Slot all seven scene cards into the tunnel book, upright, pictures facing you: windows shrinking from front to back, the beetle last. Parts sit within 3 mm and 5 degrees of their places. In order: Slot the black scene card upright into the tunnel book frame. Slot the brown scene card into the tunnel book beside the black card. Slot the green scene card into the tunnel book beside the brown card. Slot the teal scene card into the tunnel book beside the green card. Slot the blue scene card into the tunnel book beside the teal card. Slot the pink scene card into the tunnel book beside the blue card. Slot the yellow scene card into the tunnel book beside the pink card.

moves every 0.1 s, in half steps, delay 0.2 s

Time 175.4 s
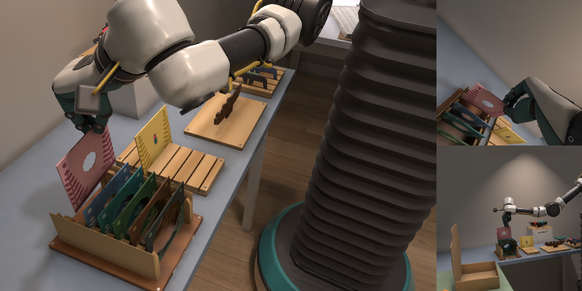C541 R456586359497598520406490533000t515540623i524552625m506553624r490542556l478541551e535554400

hold
hold
hold
R502498502498502500500
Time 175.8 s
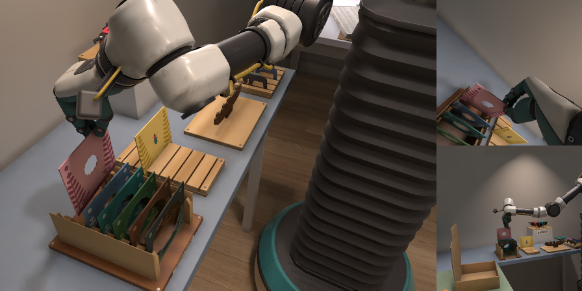C541 R456587359497598520406490533000t515540623i524552625m507553625r490543556l478541551e535554400

R501498504498506502500
R501498504496508501500
R501504504496506501500
R501512504496506501500
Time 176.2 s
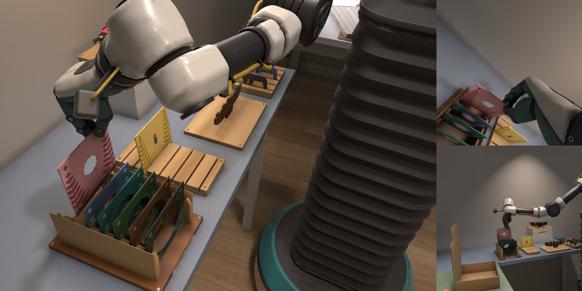C541 R456587360497598519407490536000t515540623i524552625m507553625r490543556l478541551e535554400

R503524504
R504528502498504500500
R504532501
R502532500
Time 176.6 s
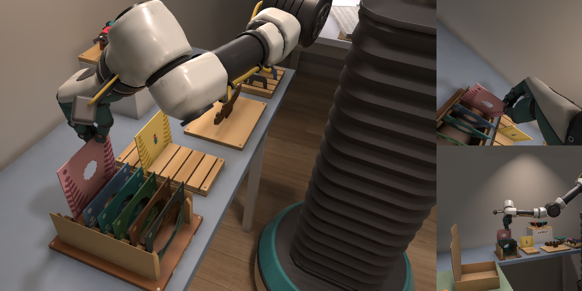C541 R456592360497599516409491540000t515540623i524552625m507553625r490543556l478541551e535555401

R504544499
R503556494t506513496m499493497
R503556494
R503552494
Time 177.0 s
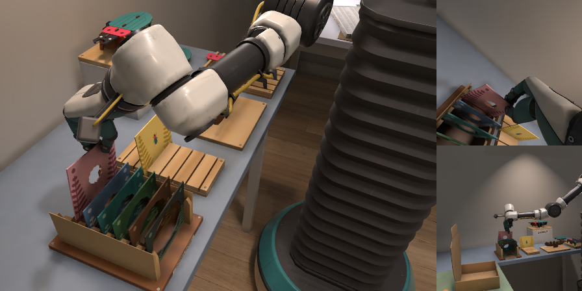C541 R456601361498599517409491540000t511541623i524552625m507554625r490543556l478541551e535555401

R506546497
R506538501t507513495
Rm499492496
Rt505513495
